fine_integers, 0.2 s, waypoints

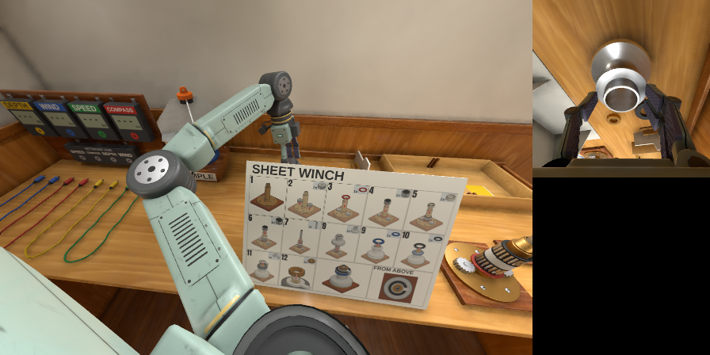R 720 170 961, 3 -26 -96, 100 7 1, 75. Base. Camera 232 35 1338, 67 31 -67, 42 -91 0
71958,17003,96105,19941,21470,-2621,7457,0,0,0

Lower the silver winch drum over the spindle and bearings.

71971,17006,96148,19941,21482,-2675,7454,-7,-15,0
